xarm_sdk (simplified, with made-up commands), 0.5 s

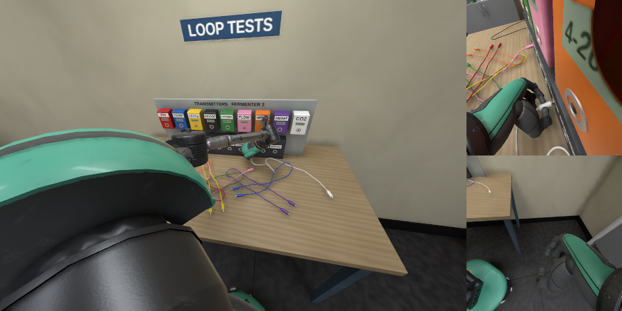R 343 -434 178, -23 39 -89, 97 18 -17, 12, tips 17 28 106, 18 66 108, 6 43 74, -10 40 66, -21 39 60. L 533 524 38, 39 20 -90, 69 -71 14, 1, tips 19 -35 106, 19 -56 108, 7 -45 63, -10 -43 56, -22 -42 51. Base. Head 52 37. Camera 87 68 559, 45 63 -64, 78 -62 -6
right.set_servo_cartesian([342.7, -434.2, 177.5, -169.3, -24.5, 95.7])
right.set_gripper_position(105)
right.move_thumb(17.5, 27.9, 106.3)
right.move_index(17.6, 66.1, 107.5)
right.move_middle(6.2, 43.5, 74.2)
right.move_ring(-9.7, 40.2, 66.2)
right.move_little(-21.2, 39.2, 59.9)
left.set_servo_cartesian([533.0, 523.5, 37.9, 170.9, -24.6, 47.8])
left.set_gripper_position(8)
left.move_thumb(19.0, -34.7, 105.8)
left.move_index(19.5, -56.4, 107.8)
left.move_middle(6.5, -44.8, 62.6)
left.move_ring(-9.9, -43.0, 55.7)
left.move_little(-21.8, -41.8, 50.7)
base.move(0.0, 0.0, 0.0)
head.move(51.6, 36.9)

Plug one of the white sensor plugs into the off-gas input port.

right.set_servo_cartesian([343.0, -433.8, 177.6, -169.2, -24.5, 95.7])
right.set_gripper_position(107)
right.move_thumb(17.4, 28.3, 106.0)
right.move_index(17.5, 66.2, 107.6)
right.move_middle(6.1, 43.4, 74.2)
right.move_ring(-9.7, 40.2, 66.3)
right.move_little(-20.4, 38.7, 59.7)
left.set_servo_cartesian([535.3, 525.8, 37.8, 171.0, -25.5, 47.8])
left.set_gripper_position(0)
left.move_thumb(20.6, -51.4, 96.7)
left.move_index(21.5, -41.2, 97.6)
left.move_middle(6.5, -44.9, 62.6)
left.move_ring(-10.0, -43.3, 55.6)
left.move_little(-21.4, -41.8, 50.7)
base.move(0.1, 0.1, 0.0)
